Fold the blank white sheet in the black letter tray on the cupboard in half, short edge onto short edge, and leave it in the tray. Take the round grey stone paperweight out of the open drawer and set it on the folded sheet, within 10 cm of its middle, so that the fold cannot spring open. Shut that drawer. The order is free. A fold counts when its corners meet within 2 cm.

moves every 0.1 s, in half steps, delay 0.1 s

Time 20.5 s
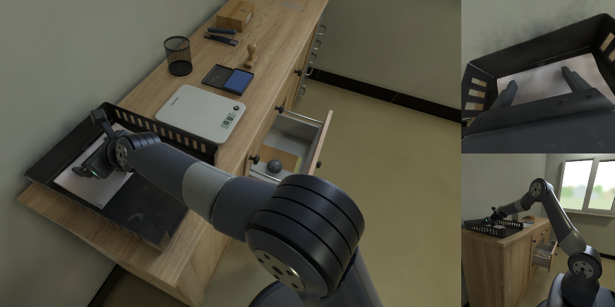C554 R415631346427557537545500589095e519564275

R502506500
hold
hold
R508482497
R519460490498500500490
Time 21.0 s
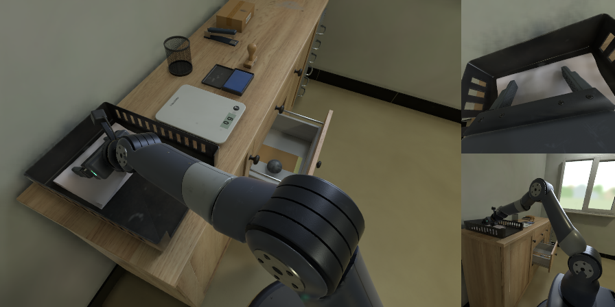C554 R415631346427557537545499589094e519564275

R545452479500500502490
R572462468500500500476
R591466462
R595470459500500500466
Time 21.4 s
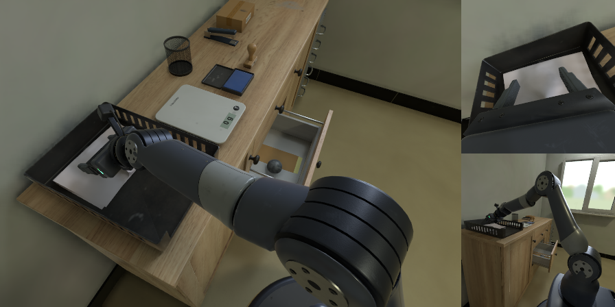C554 R424623342427557537545500589085e527556270

R597472459
R593474461500500500478
R570482470
R547488479
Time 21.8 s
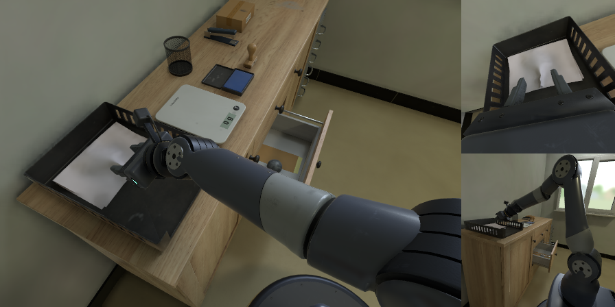C554 R444617333427557537545500589049e543546259

R523494491
hold
hold
hold
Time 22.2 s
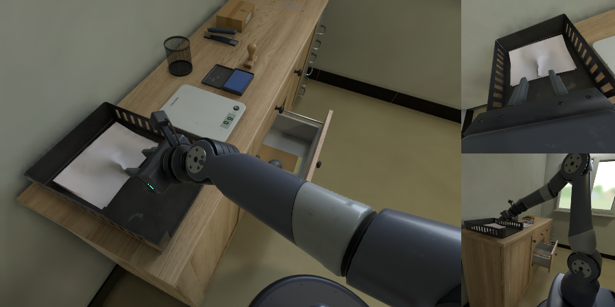C554 R451615331427557537545500589045e548544255

hold
R525492491500502500500
R554486482500506498500
R583486475500512498500
R600492475502516498505
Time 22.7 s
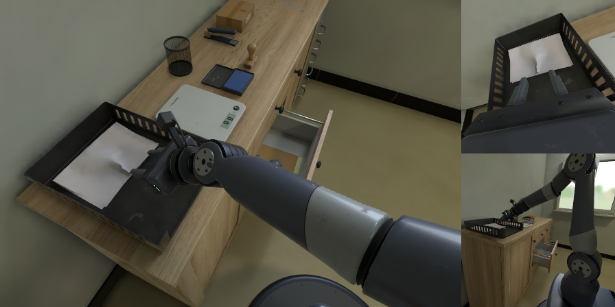C554 R456614329428558538547499588045e552542252

R609498480502520496500
R612508487503522494508
R613518495503526494500
R614528503503528494504
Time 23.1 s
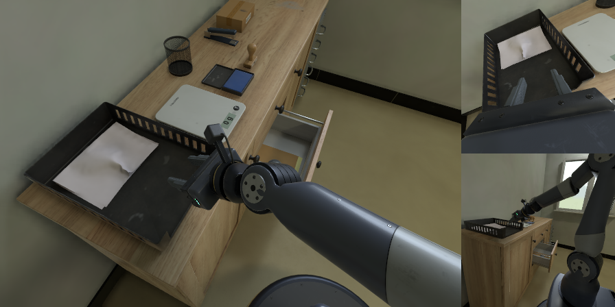C554 R478613324435558549558497581053e566540238

R609536517501528492500
R607542529501528490504
R604548536499528490500
R600554544497528490504
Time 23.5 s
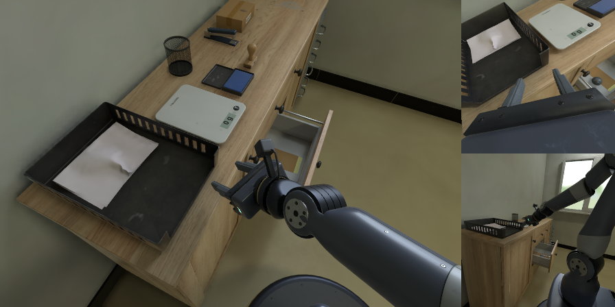C554 R502620327449560562573492568061e571541230

R593560551497528490500
R586566556497528490503
R580572560495524489500
R573578561495522489504
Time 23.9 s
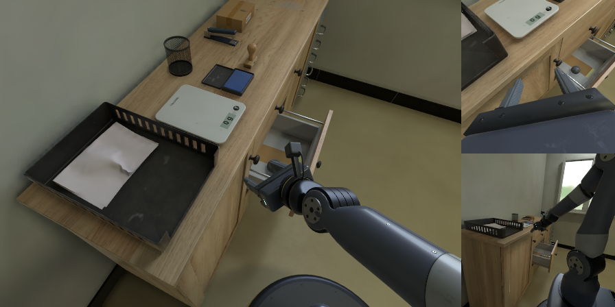C554 R522632336466564569584488552068e567540236

R567582564495522491500
R557582563495518493504
R551586564495516493500
R545588566495514495503
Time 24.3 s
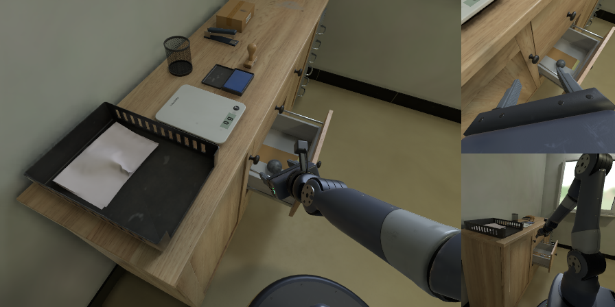C554 R535649349481569570591485540076e561542257

R539588565494512497500
R535588566494512497504
R528586570494512499500
R526584571494510499504
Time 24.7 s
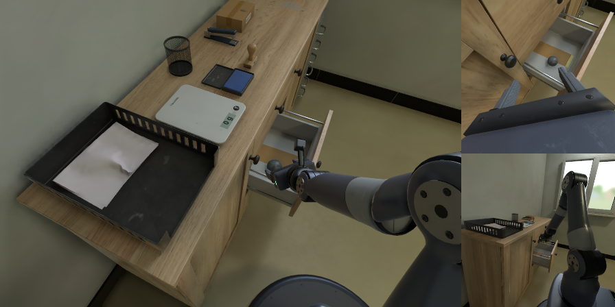C554 R543668363489573568593484532083e558552281

R522582571492508499500
R518584571492508501504
R516584572492506501500
R514582570492504501500
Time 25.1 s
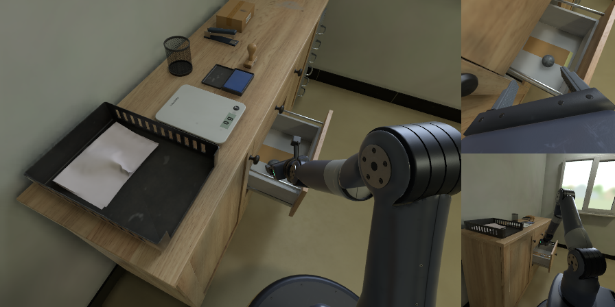C554 R548686379494577564595486526091e557567301

R514584570492504503500
R510582570492502503500
R512584570489500505500
R516584566487500505500
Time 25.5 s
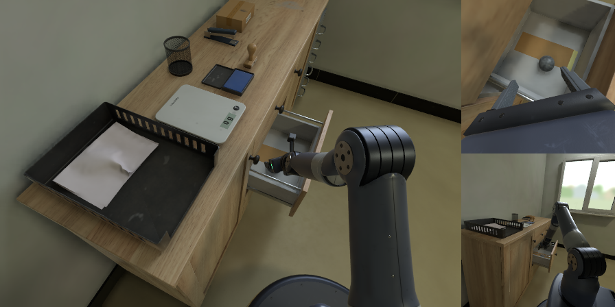C554 R551705394494581559596489525091e559585315

R519582563487502507500
R522576555489504509500
R518558538491504509500
R513538524495502507500
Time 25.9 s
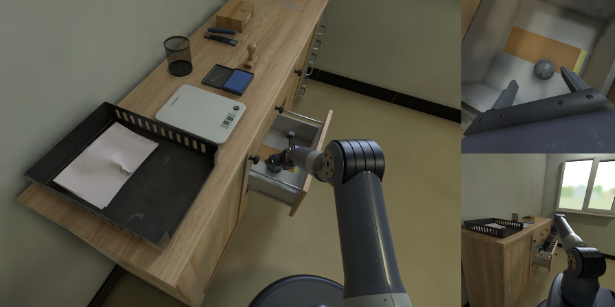C554 R556723408491586551597496524091e563606325

R507516511
R502504502
hold
R500498500
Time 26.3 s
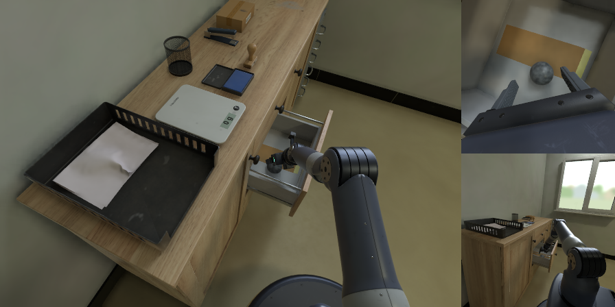C554 R557728411488587549597500523091e565613326

R500502500
R496518504
R493536509
R490550513
R490552513500502500500
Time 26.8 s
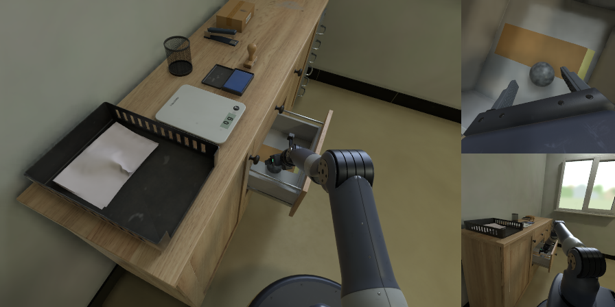C554 R557733412488587549597500523091e564618327

R493548511
R497540510
R499532508
R499524506
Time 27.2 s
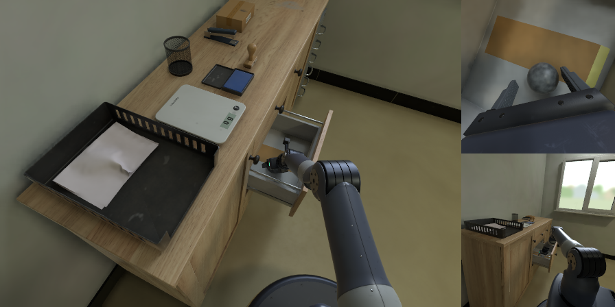C554 R555743415489587549598500522091e563630328

R498512502
hold
hold
R502498500500500500460
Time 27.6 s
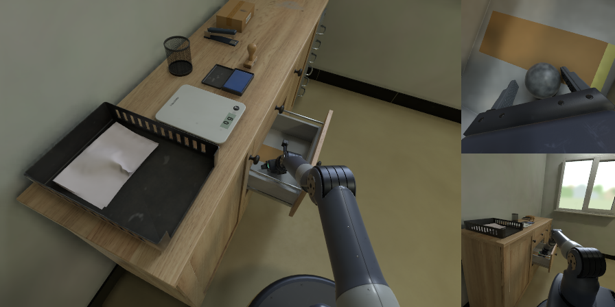C554 R555747415489587549597500522091e563634328

R502498500500500500460
R500498498500500500460
R498498498500500500460
R498498500500500500460
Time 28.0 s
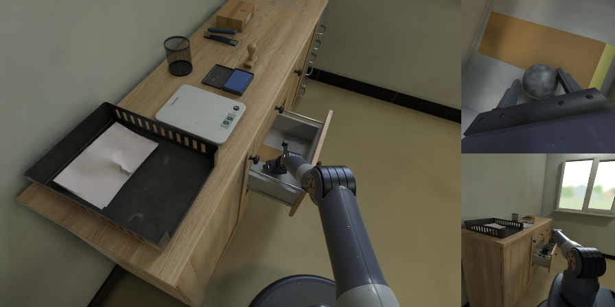C554 R555747415489587548597500522071e563634328

R500498500500500500490
R500498500500500500490
R500498500500500500490
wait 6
R500496500
hold
hold
R500480496
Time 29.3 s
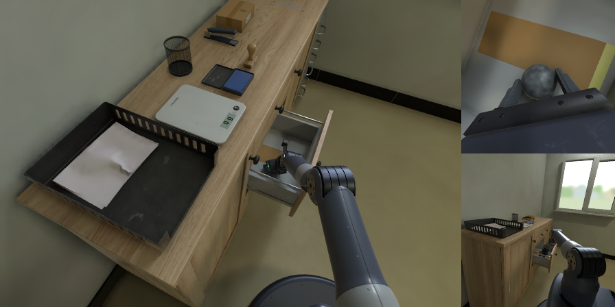C554 R555747416489587548597500522070e563634328

R501462492
R503448488
R506444485
R508438485
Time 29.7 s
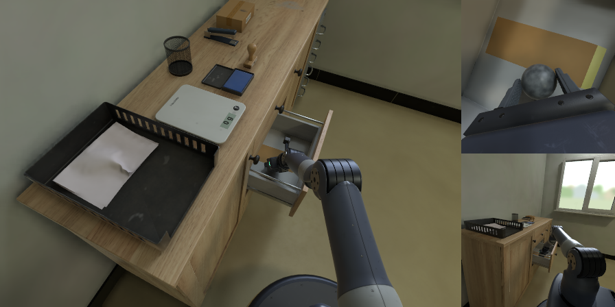C554 R556739414489587548597500522070e563627328

R508432483
R504418480504496498500
R497404477506494497500
R487398470507494495500
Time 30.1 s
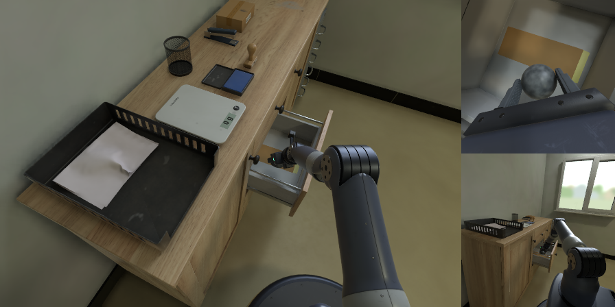C554 R557723410489586550597499524070e564611326

R482398464509492495500
R483400458509492495500
R483400452509492495500
R484404450508492497500
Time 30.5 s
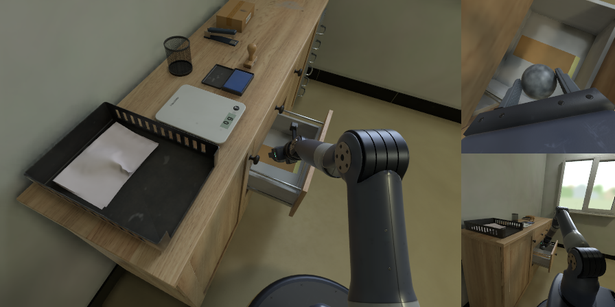C554 R553702402489583555595493529070e562589318

R484402450508492497500
R484402448506492499500
R484404446506492499500
R482404446506492501500
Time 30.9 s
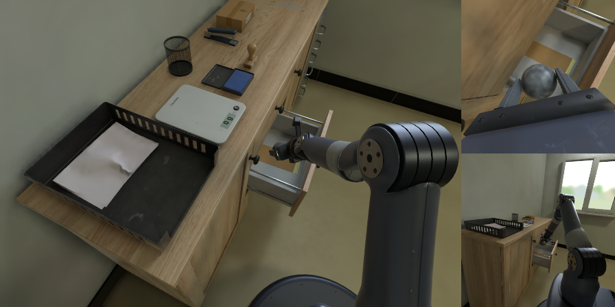C554 R550681391487580558594490534070e561570305

R478406445506490501500
R474408445506488503500
R470410442504488502500
R467410442504486502500
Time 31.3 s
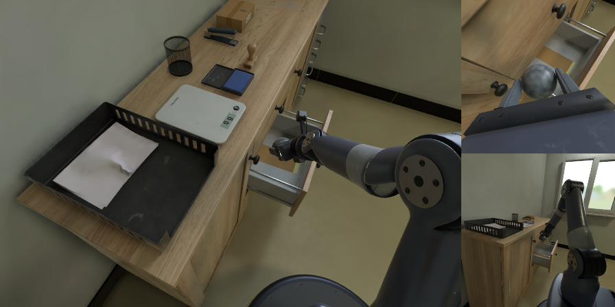C554 R545661379482577561591489540070e561555287

R463412441504484504500
R458414443504482504500
R454416444502480502500
R446418443502480502500
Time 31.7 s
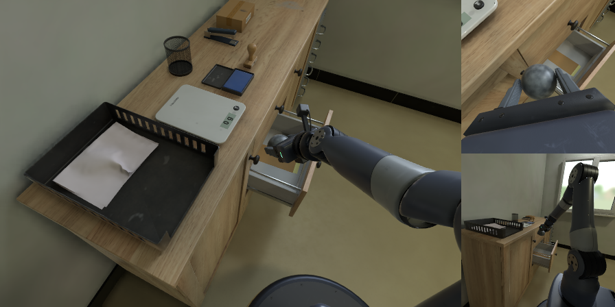C554 R537643367473575560586490551070e562546268

R442420443502478504500
R438422444502478504500
R434424446502478504500
R430428448500476504500
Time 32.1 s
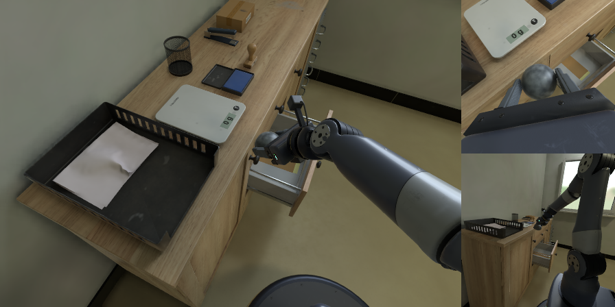C554 R524626354463574556577490563070e563541251

R423430449499474506500
R417434450498474504500
R415442454496476504500
R406448457494474503500
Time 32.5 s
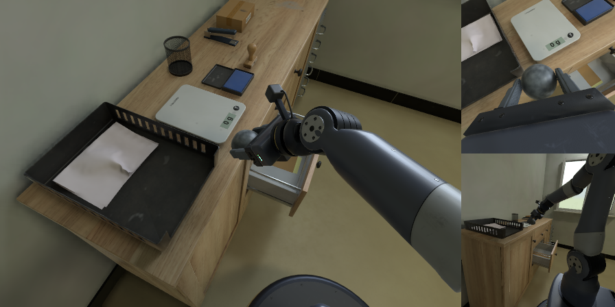C554 R507612344452573548564493576070e565540241

R402456460492474501500
R399466466490474499500
R395474470488474499500
R392482475488476497500
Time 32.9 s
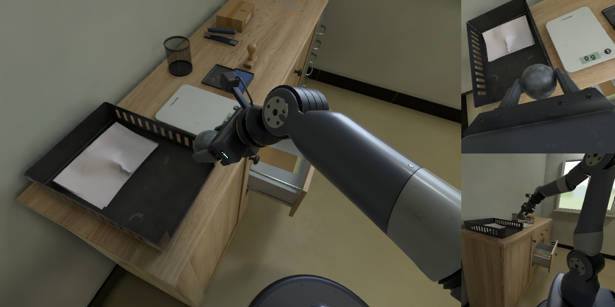C554 R486604335444576533549498587070e563540244

R392488479491478495500
R390492479493478493500
R391496481495478493500
R393502486495480493500
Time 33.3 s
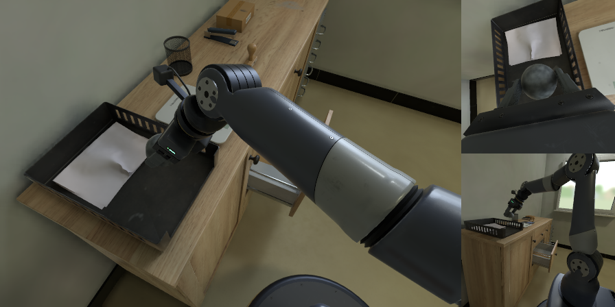C554 R463602331444581518534502594070e552543254

R395508488497482492500
R396516490499484492500
R398526490501484492500
R408540491503486492500
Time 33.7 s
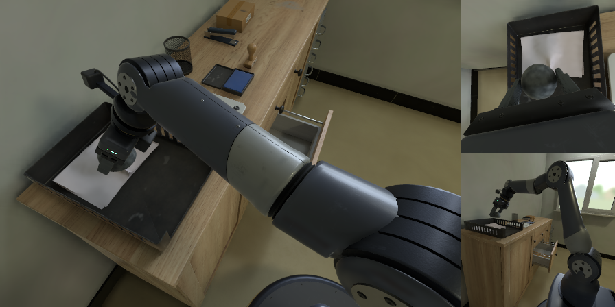C554 R439606328448585509521502598070e536550265

R420548493503490494500
R442548497502494498500
R466538500
R486520500
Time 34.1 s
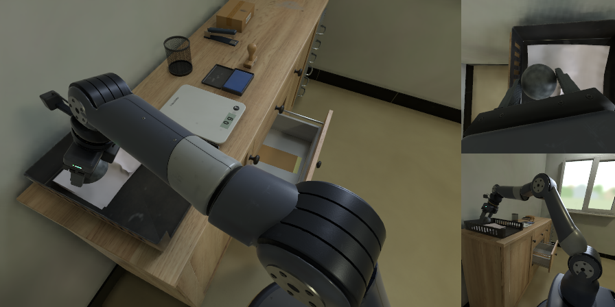C554 R424616327451587507514500599070e521560271

hold
R502496500
hold
R502500500
R502512500
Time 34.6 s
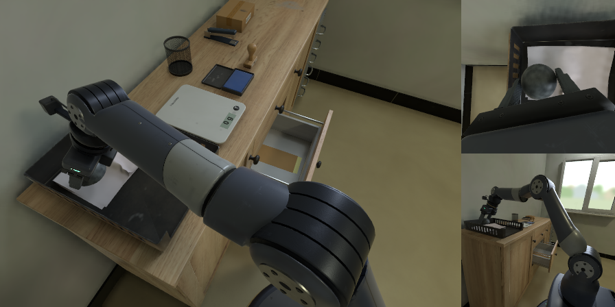C554 R422618327450587507514500599070e519561272

R502524500
R502530500
R502532498
R502530498
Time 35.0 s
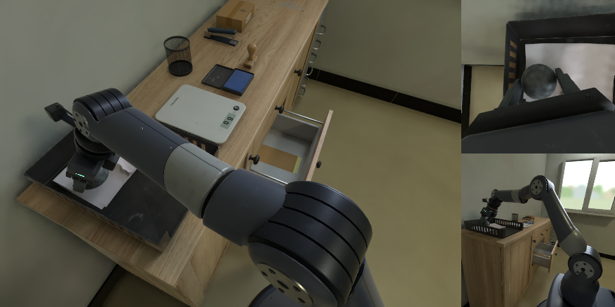C554 R422623327450587507514500599070e519562272

R502522498
R502512500
hold
hold
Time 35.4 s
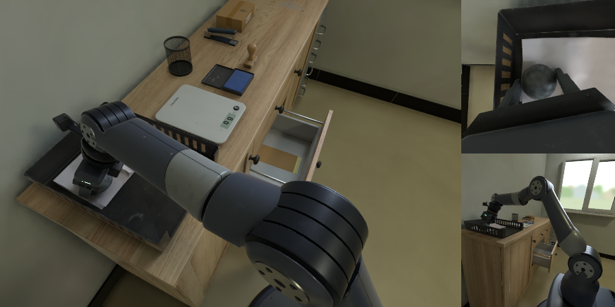C554 R422629327450587507514500599070e519562273

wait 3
R502500498
R502504498
R502506500
R502506500
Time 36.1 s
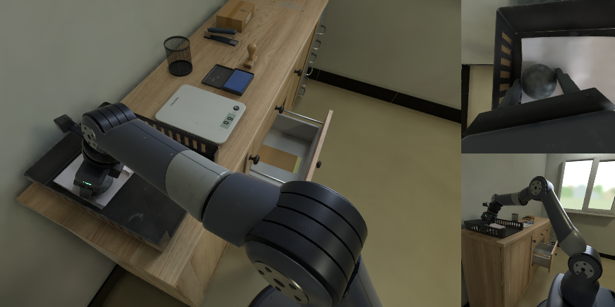C554 R422630327450587507514500599070e518562273

R502506500
R502496500
hold
hold
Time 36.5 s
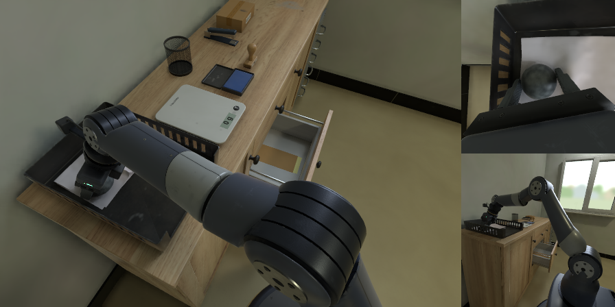C554 R422631327450587507514500599070e518563273

R502496498
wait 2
R502496500500500500516
R504494500
R516482498
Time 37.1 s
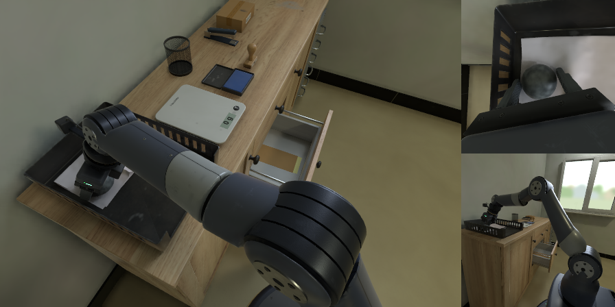C554 R422630327451587507514500599079e518563273

R531466496498500500500
R555448490492498501500
R576446487488498503500
R591452480483496504500
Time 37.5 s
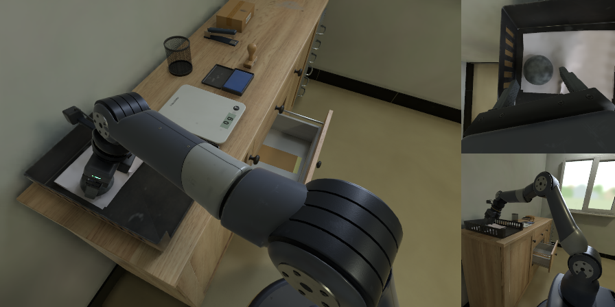C554 R431622326450586504514504599086e524558271

R599464477479496506500
R601474480479496508500
R605482480479496510500
R607490482481496510500
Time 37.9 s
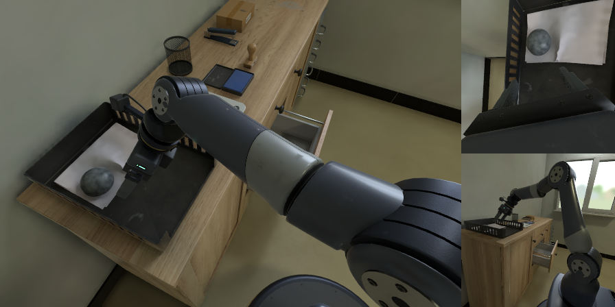C554 R452615322445583490511518598086e539550266

R606494486485498510500
R606500492489498509500
R605508496491500507497
R607514500493500505500
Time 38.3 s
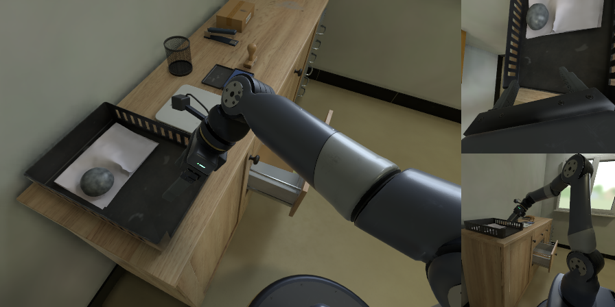C554 R475614319439577481508529595086e551545261

R604520504495500505490
R603528512496500504500
R599532518496500504493
R596540525498500504500
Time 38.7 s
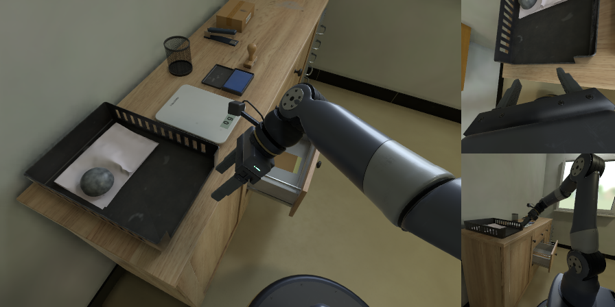C554 R497619321436574479507533594071e559543258

R589544531500502504493
R588548536500502504500
R586550540499502506493
R583552544499502506500
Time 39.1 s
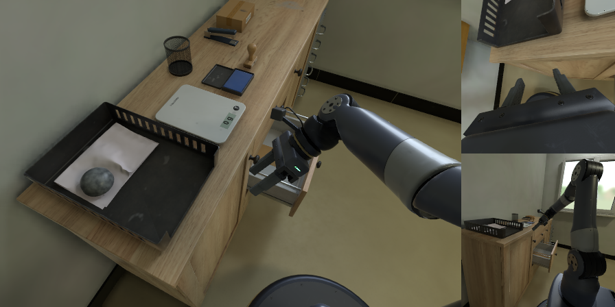C554 R517628327432571479506534594057e563544264

R577552545501502506493
R577556547503502506500
R575556547503504506493
R575556547503506506500
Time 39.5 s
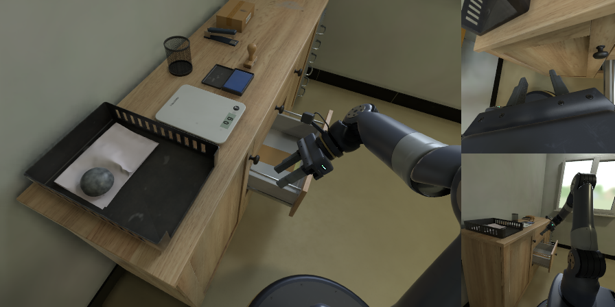C554 R534640337428567481506533594043e569550278

R573556549505506507493
R573558549505506505500
R571560549506506503493
R569562548508508503500
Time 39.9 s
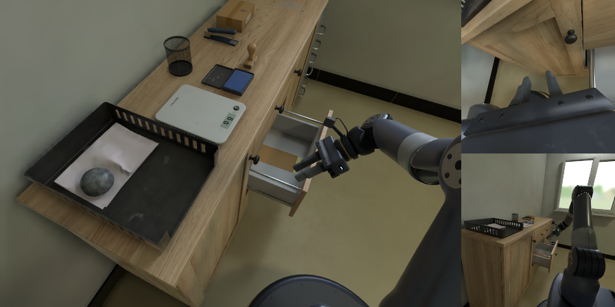C554 R551653348424564486509531595029e578559291

R571562551508508503493
R569562550508508503500
R569564550510510503493
R569566550510510501500
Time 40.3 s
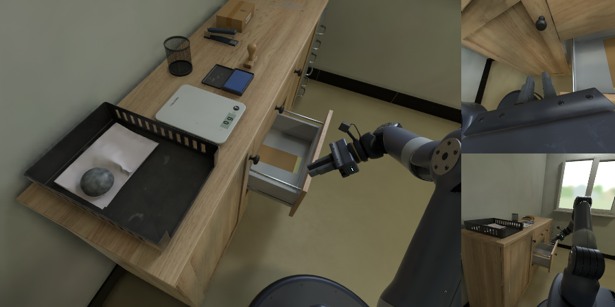C554 R566667358422562494513526596015e589571302

R567566550510510501495
R564568552510510501500
R564568552510512501495
R560570553512514499500
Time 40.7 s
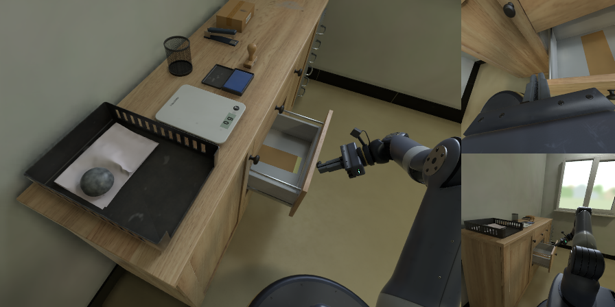C554 R581682370421561504520519596000e599586309

R556570553514516500500
R554572557516518500500
R549574560516518500500
R535574560516520498500
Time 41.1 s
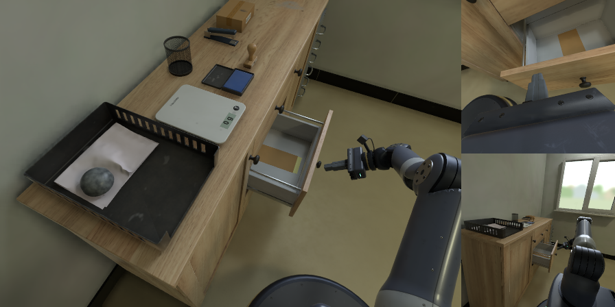C554 R593698381422559519531509595000e607604314

R517570560516520498500
R495548546510514499500
R480528530506506499500
R482512516
